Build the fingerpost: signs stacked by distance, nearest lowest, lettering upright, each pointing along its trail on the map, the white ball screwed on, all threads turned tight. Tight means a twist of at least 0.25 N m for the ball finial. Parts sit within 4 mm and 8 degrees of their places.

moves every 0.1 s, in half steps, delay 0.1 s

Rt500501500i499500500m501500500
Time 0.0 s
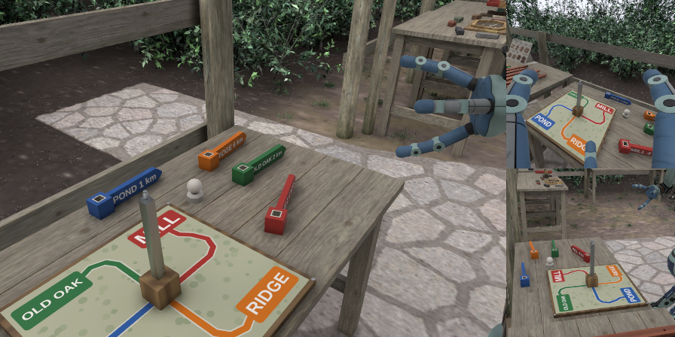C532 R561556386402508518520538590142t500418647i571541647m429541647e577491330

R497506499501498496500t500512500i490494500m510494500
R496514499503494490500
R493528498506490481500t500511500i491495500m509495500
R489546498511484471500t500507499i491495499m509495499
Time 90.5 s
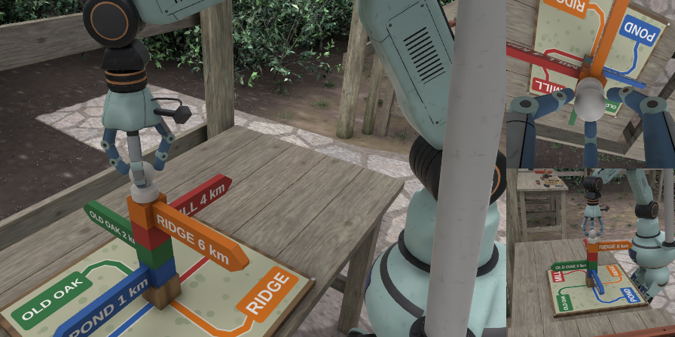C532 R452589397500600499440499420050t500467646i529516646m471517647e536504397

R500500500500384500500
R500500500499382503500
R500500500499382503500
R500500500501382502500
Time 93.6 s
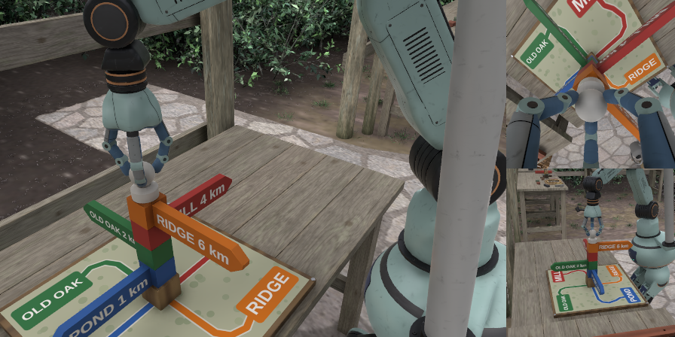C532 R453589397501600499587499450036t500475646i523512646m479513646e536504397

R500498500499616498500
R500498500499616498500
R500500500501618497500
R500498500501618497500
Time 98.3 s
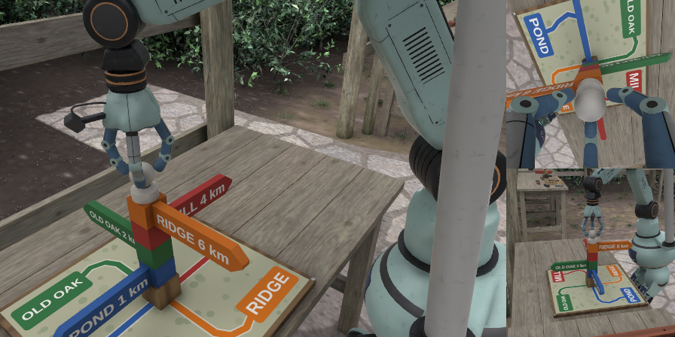C532 R452589397500600499463501593050t500467646i528516647m471517647e536504397

R500500500501382502500
R500500500501384502500
R500500500500386500500
R500500500500384500500
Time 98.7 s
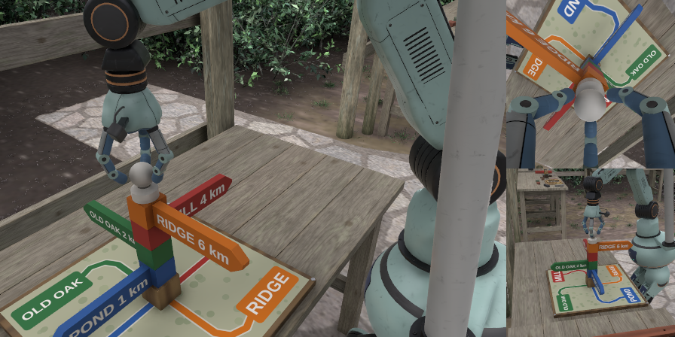C532 R453589397500600499404500529050t500467646i528516647m471517647e536504397

R500500500499384503500
R500500500499382503500
R500500500501382502500
R500500500501382502500
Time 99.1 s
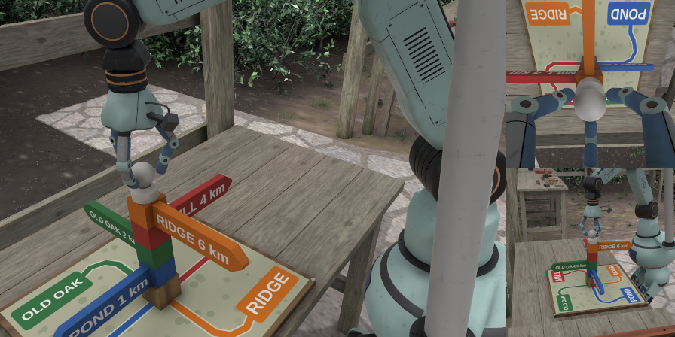C532 R452589397500600499417499444050t500467646i528516647m471517647e536504397

R500500500501384502500
R500500500501386502500
R500500500501382502500
R500500500501384502500
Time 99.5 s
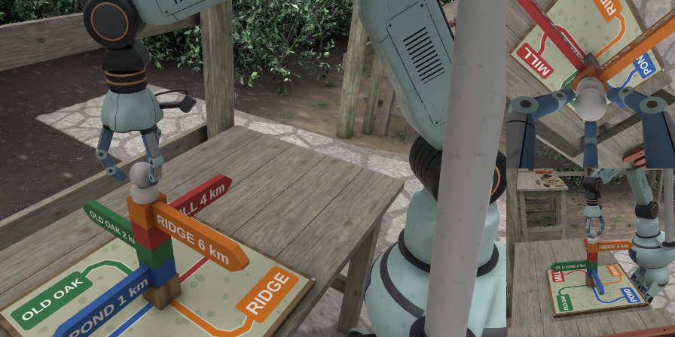C532 R452589397500600499491499400050t500467646i528516647m471517647e536504397

R500500500501384502500
R500500500501382502500
R500500500501384502500
R500500500501384502500
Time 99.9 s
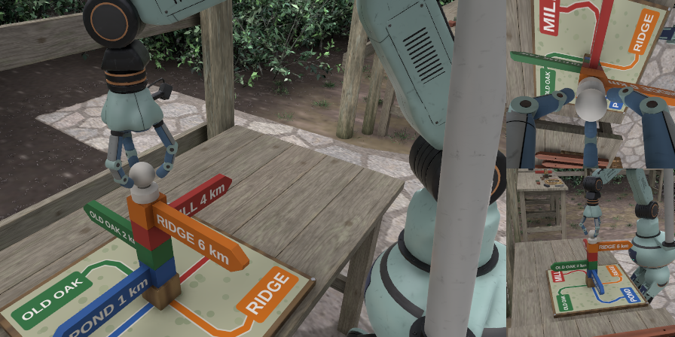C532 R452589397500600499572499431050t500467646i528516647m471517647e536504397

R500500500501394502500
R500500500500432500500
R500500500500476500500
hold
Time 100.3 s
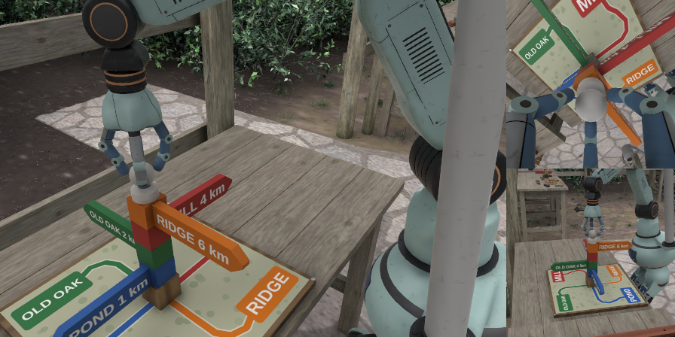C532 R452589397500600499597499476050t500467646i528516647m471517647e536504397

hold
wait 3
R502502499
hold
hold
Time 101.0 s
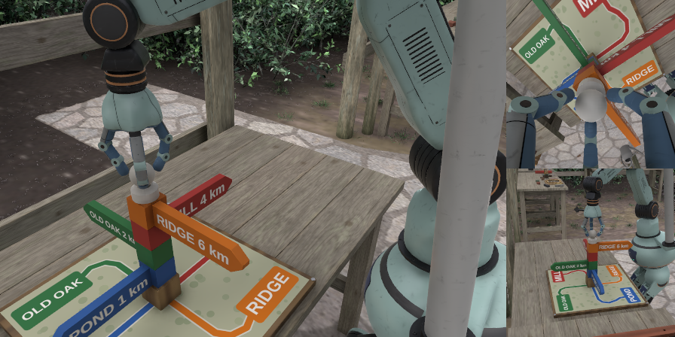C532 R453589397500600499597500475050t500467646i528516647m471517647e536504397

hold
Rt500504500i496497500m505497500
R500500500500502500500
Rt500504500m505497500
R500500500500502500500t500504501i496498500m505497500
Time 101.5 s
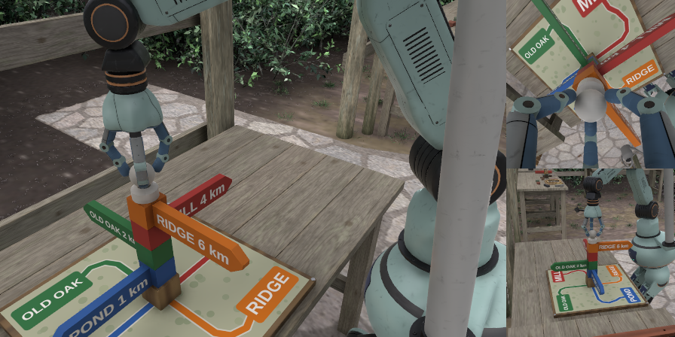C532 R453589397500600499597500475041t500471646i525514647m476514647e536504397

Rt500504501i496498500m505497500
R498500501500502500500t500504500i498499500m501499500
Rt500507497i490495496m510494495
R500500500500510500500t500515493i480489490m520488489
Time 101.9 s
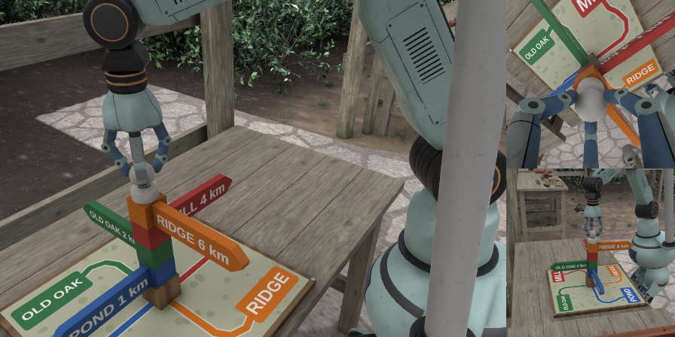C532 R452589397500600499596500473038t500474647i524514647m477514647e536504397

R500500500499550498500t500521490i472484484m528483483
R500500500499594498500
R500500500499612498500t500517492i476488487m523485486
R500500500499618498500t500514494i479490490m520487489
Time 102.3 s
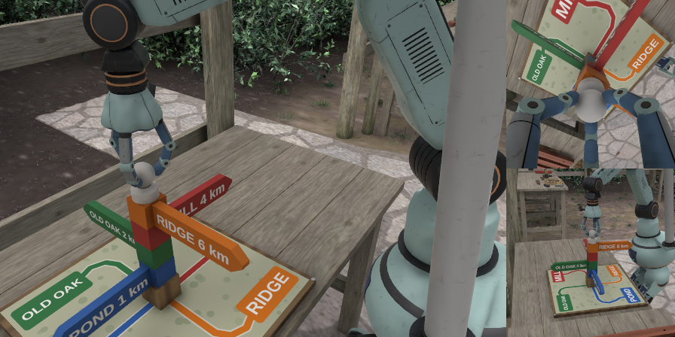C532 R453589397500600499566499425035t500475646i523512646m479513646e536504397

R500500500499618498500t500516493i477489488m522486488
R499498498501616497500t500518492i474487486m525484486
R499500498501616497500t500520491i473487485m526484485
R500500500499616498500
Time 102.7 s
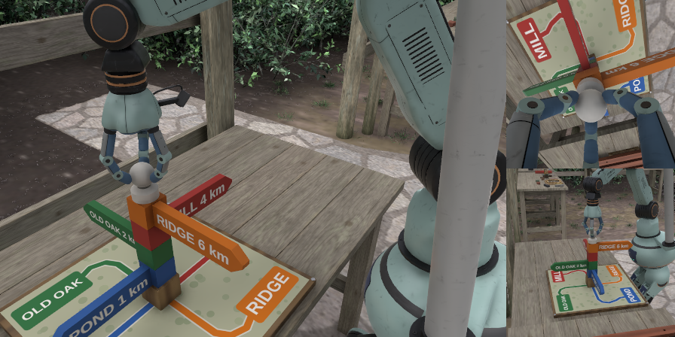C532 R453590397500600499482499402035t500475646i523512646m479513646e536504397

R500498500499616498500
R499498498499616498500
R499500498499616498500
R499500498499618498500
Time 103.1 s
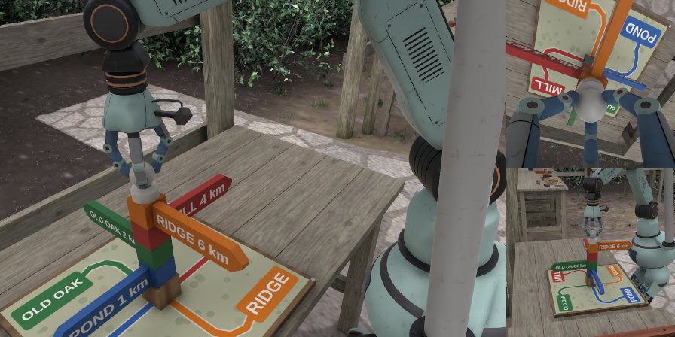C532 R453590397500600499413500451035t500475646i523512646m479513646e536504397

R499498498499618498500
R499498498499616498500
R499500498499618498500
R499500498499618498500
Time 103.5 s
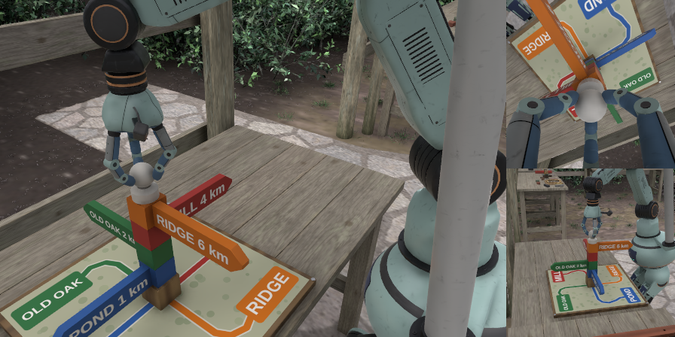C532 R453590397500600499407501537035t500475646i523512646m479513646e536504397

R499498498499616498500i472488485m525483485
R497498499499618498500
R497500499500616500500
R500500500500614500500
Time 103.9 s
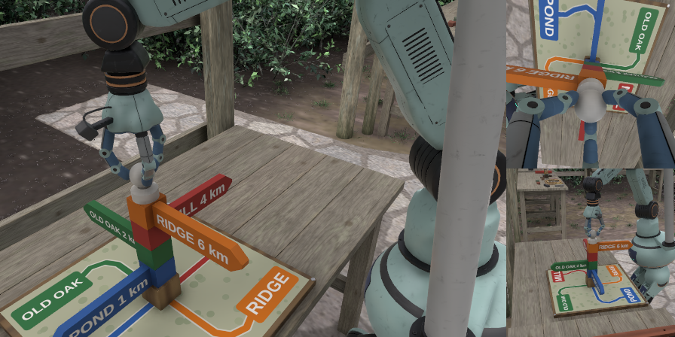C532 R453590397500600499470501595035t500475646i522513646m478512646e536504397

R500498500499618498500
R500498500499618498500
R500500500499616498500
R499500498500614500500
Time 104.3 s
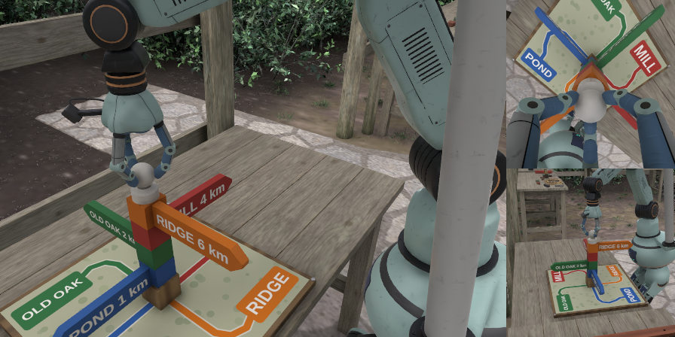C532 R453590397501600499555500584035t500475646i522513646m478512646e536504397

R499498498500618500500
R500498500499608498500
R500498500499566498500
R499498498500524500500
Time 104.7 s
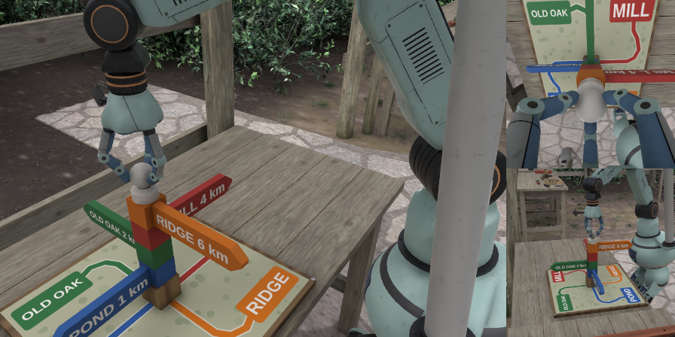C532 R453590397501600499597500525035t500475646i522513646m478513646e536504397

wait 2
Rt500515494i479490490m521488490
R500498500500498500500t500505498i493496497m507496497
Rt500499500i501500500m499500500
R499500498500490500500t500497500i503501500m497501500
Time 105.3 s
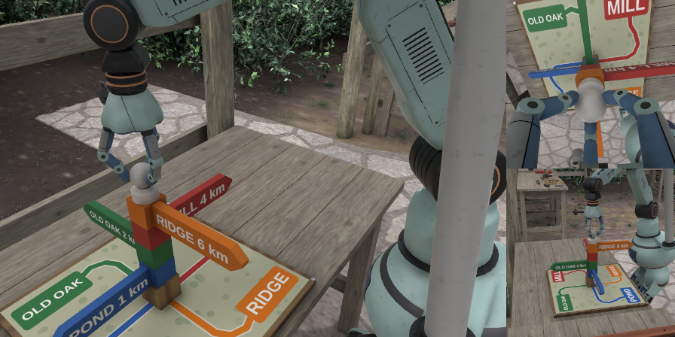C532 R453590397500600499597500524036t500474646i523513646m477513647e536504397

R499500498498450501500t500495500i504502500m496502500
R500500500499408503500t500493500i505503500m495503500
R501500502501390502500t500496500i505503500
R500500500501386502500i503502500m498502500
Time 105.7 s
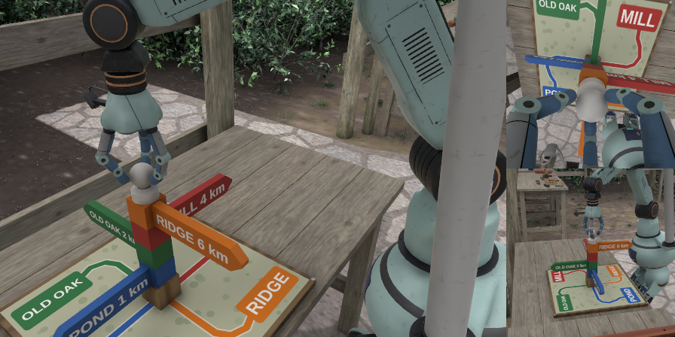C532 R452590397500600499575501566047t500468646i527516647m473515647e536504397

R500500500501386502500i501500500
R500500500501388502500
R500500500499388503500
R500500500498384501500
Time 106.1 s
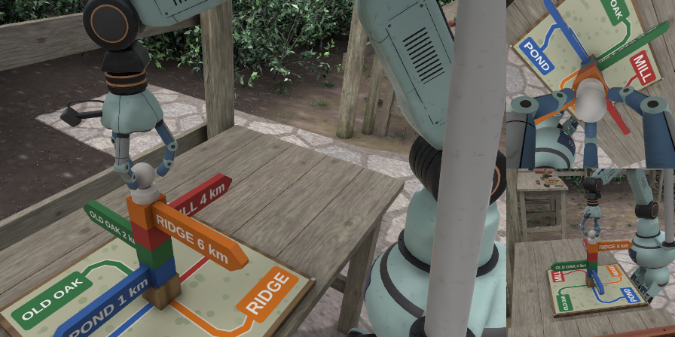C532 R452590397500600499498501600050t500467646i529517647m472517647e536504397

R500500500501386502500
R500500500501384502500
R500500500501386502500
R500500500501388502500
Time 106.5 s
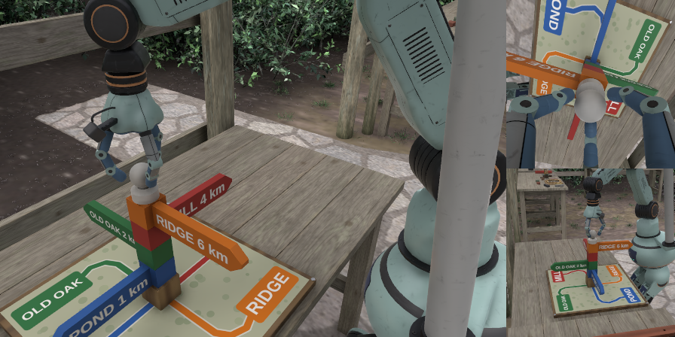C532 R453590397500600499422501562050t500467646i529516647m472517647e536504397

R500500500500388500500
R500500500500386500500
R500500500499384503500
R500500500499384503500
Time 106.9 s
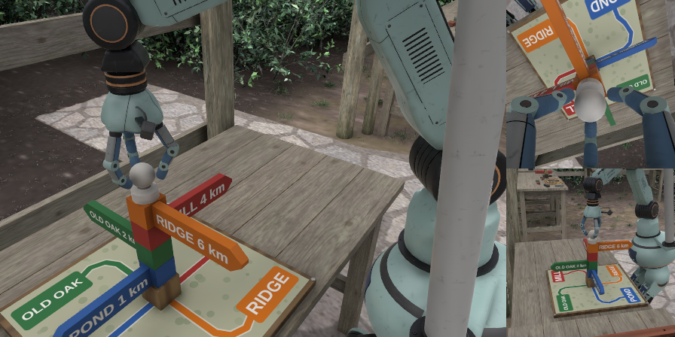C532 R452590397500600499402500481050t500467646i529516647m472517647e536504397

R500500500501386502500
R500500500501386502500
R500500500501386502500
R500500500501392502500
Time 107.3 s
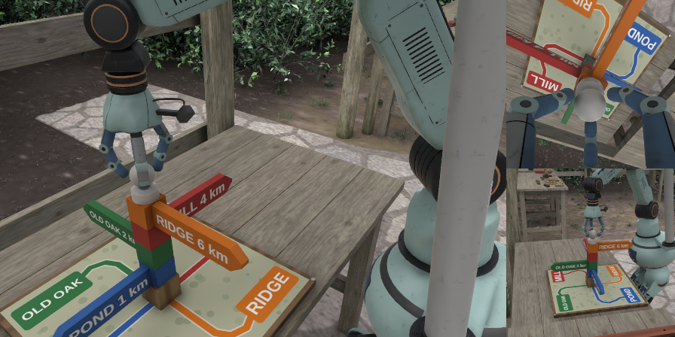C532 R453590397500600499450499413050t500467646i529516647m472517647e536504397

R500500500500432500500
hold
R500500500500498500500
hold
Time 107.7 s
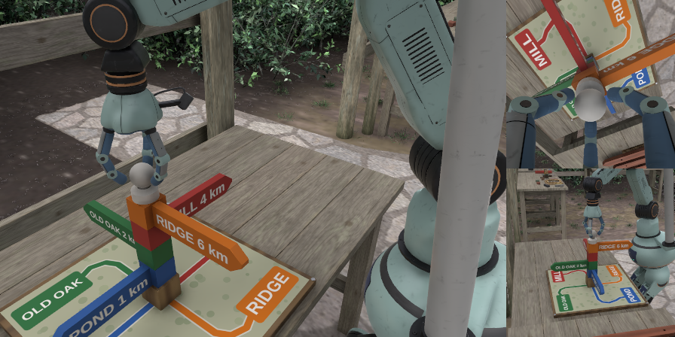C532 R452590397500600499489499401050t500467646i529516647m472517647e536504397

Rt500504501i495498500m505497500
hold
Rt500505500m505497500
Rt500506500i496497500m505497500
Rt500506500i496497500m505497500
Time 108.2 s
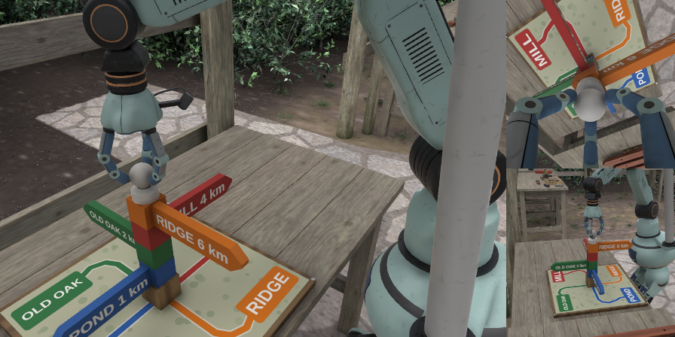C532 R453590397500600499489499401041t500471647i525515647m476514647e536504397

Rt500501500i496497500m501499500
Rt500507497i493496497m508495496
Rt500517492i480488489m521487488
Rt500527486i469482480m532481479
R500500500t500529485i467481478m533481477
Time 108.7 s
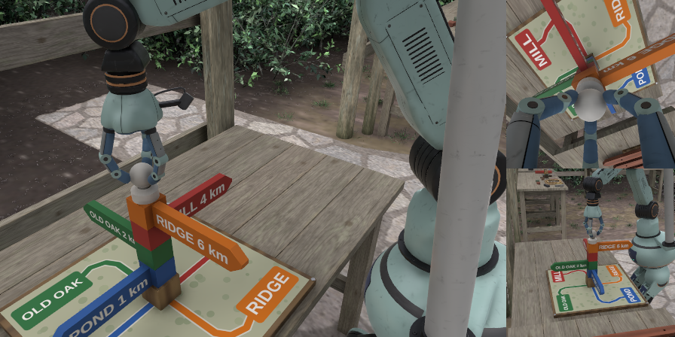C532 R453590397501600499489499401035t500474647i522513646m478513646e536504397

R500500500500508500500
R500500500500548500500t500527486i468481479
R500500500500590500500m532480478
R500500500499610498500
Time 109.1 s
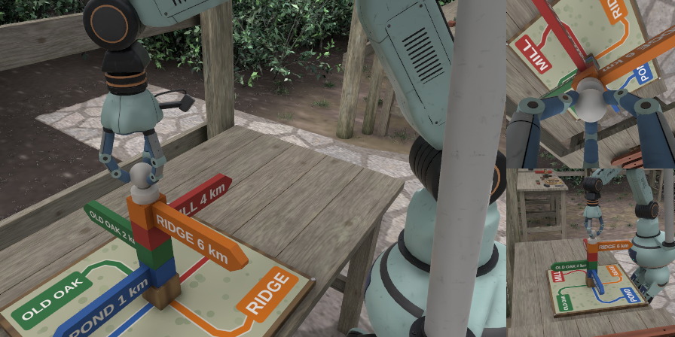C532 R452590397500600499464499407034t500475646i522513646m479513646e536504397

R500500500499614498500
R499500498499616498500
R499500498499614498500
R499500498499616498500
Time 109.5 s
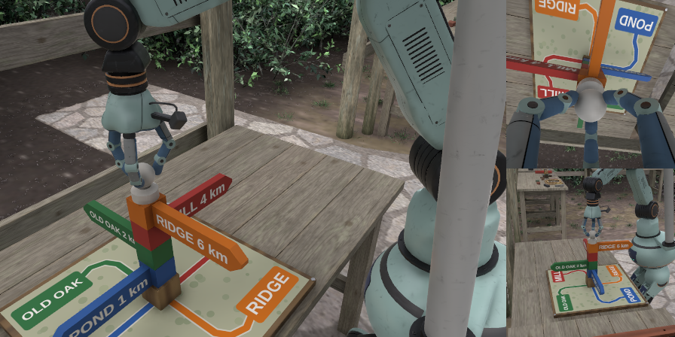C532 R452590397500600499406500467034t500474646i522513646m479513646e536504397

R499500498501616497500
R499500498499616498500
R499500498499616498500
R499500498499616498500
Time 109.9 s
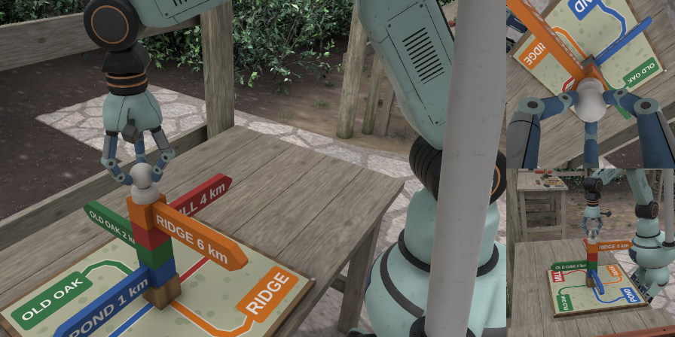C532 R453590397500600499414500552034t500474646i522513646m479513646e536504397

R499500498499614498500
R499500498499618498500
R499500498499614498500
R497500499499588498500m531479479
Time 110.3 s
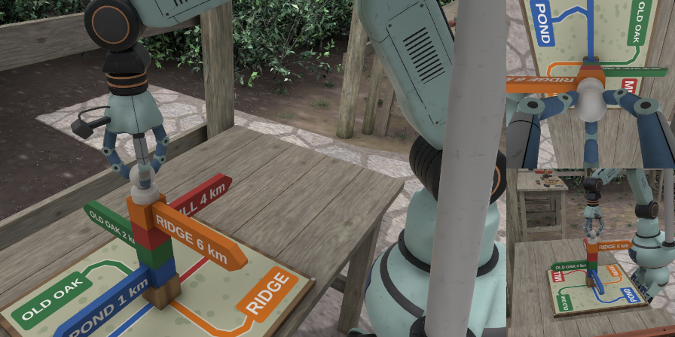C532 R453590397500600500485501599034t500475646i522512646m480513646e536504397

R497500499497566499500
R497500499498558501500i466484479m529477479
R497500499500554500500
R496500499500532500500i464487478m526475479
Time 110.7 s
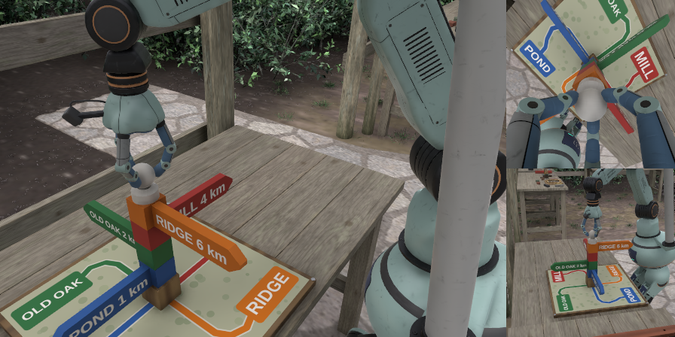C532 R453590397500600499535501594034t500475646i525510646m482515646e536504397

hold
R496500499500504500500i463489478m525472479
hold
Ri462490478m524471479
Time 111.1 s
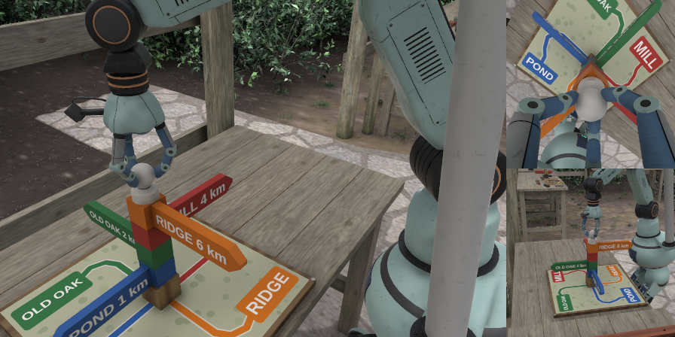C532 R453590397500600500543500590034t500475646i525509646m483516646e536504396

R496500499498504501500
R496500499498514501500
R496500499500524500500i462491478m523470479
R496500499500518500500
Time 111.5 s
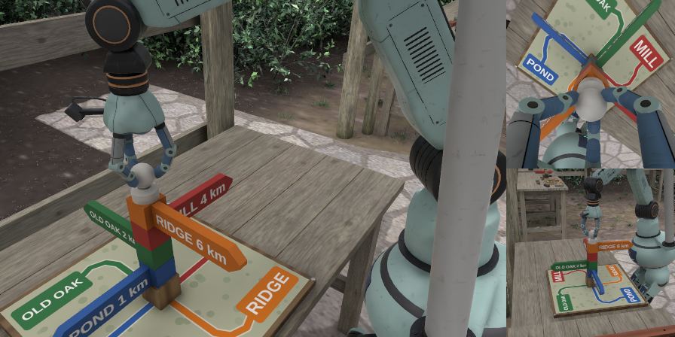C532 R453590397500600499548501588034t500475646i525509646m483516646e536504397

Rt501527486i461492478m523469479
hold
Rt501527486m523468478
Rt501521490i469491483m521475483
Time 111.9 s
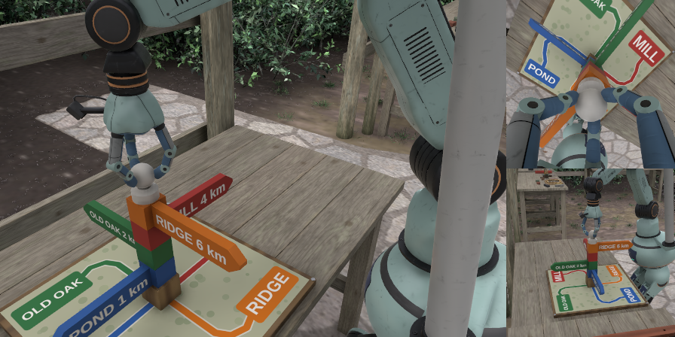C532 R453590397500600499552501586034t500475646i525510646m482516646e536504397

Rt500507497i489497496m507492496
Rt500499500i501500500m499501500
Rt500497500i502502500m497501500
Rt500495500i504503500m496501500
Rt500484500i512510500m484505500
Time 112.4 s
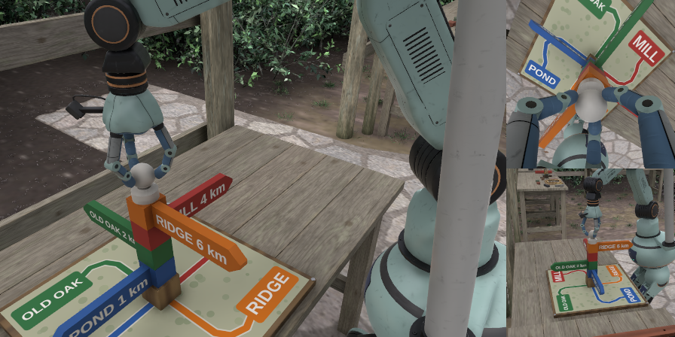C532 R453590397500600499553501585041t500472646i527511646m479519646e536504397

R500500500t500487500i510509500m482505499
Rt500491500i507507500m486503500
Ri502503500m495500500
hold
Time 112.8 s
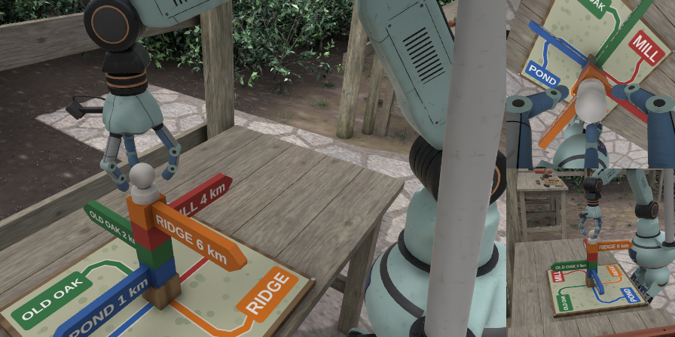C532 R453590397500600499553501585067t500459646i536520646m463522646e536504397

R500498500m501498500
R500494500m501499500
R500486500
R502476499
R506466500501496502500
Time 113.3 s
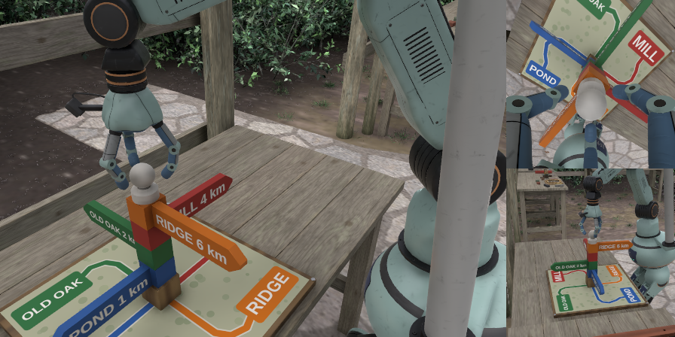C532 R453588397500600499553501585067t500459646i536520646m464521646e537503397

R517462500501490508500
R529462498501484515500
R544464497503474520500
R554470497507468525500
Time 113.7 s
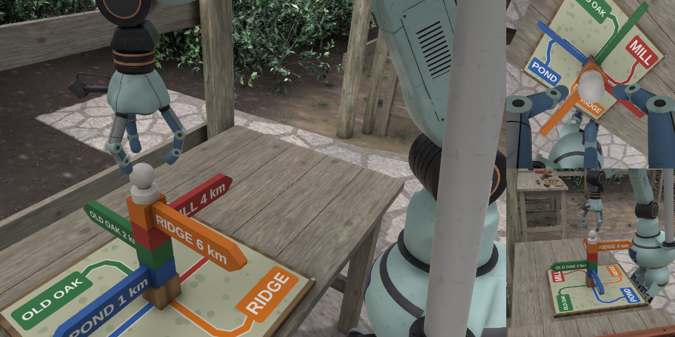C532 R457579396492600500544504590066t500459646i536520646m464521646e550497397

R563474497509464531500
R567476497511462532500
R561478497512466528500
R548482498510474522500
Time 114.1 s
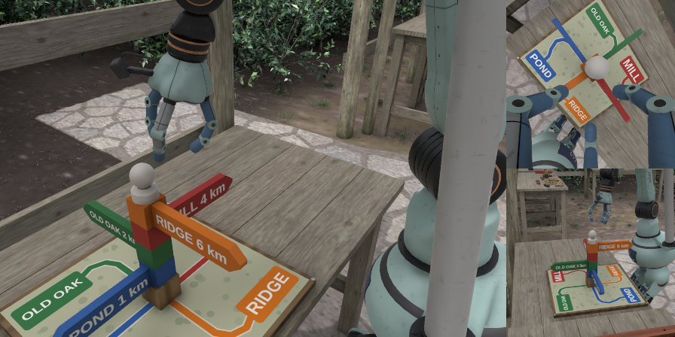C532 R470574396469595502517504598066t500459646i536520646m464521646e576491397

R533488497508480516500
R521494499505488509500
R509498501503496503500
hold
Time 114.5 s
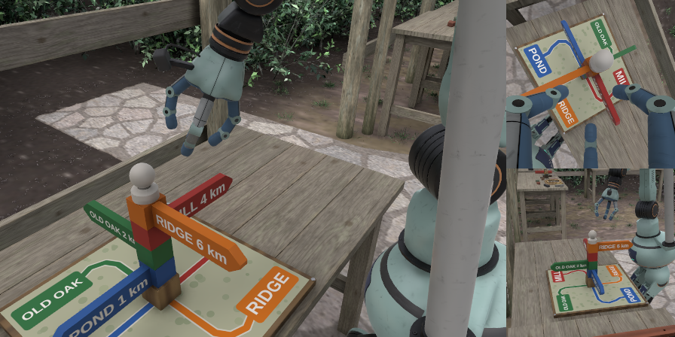C532 R476571395459591502504499600066t500459646i536520646m464521646e586490397

hold
hold
hold
hold
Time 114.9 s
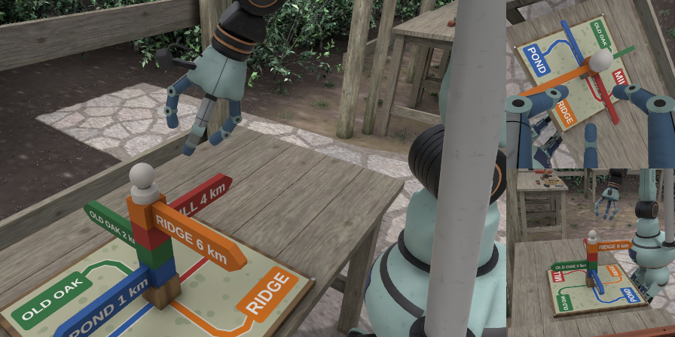C532 R476571395459591503504499600066t500459646i536520646m464521646e586490397

hold
hold
hold
hold
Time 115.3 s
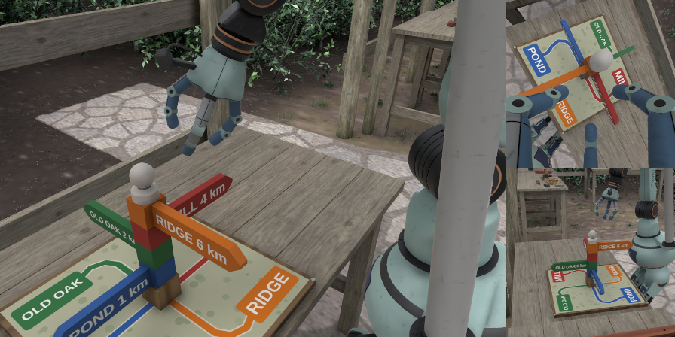C532 R476571395459591503504499600066t500459646i536520646m464521646e586490397

done
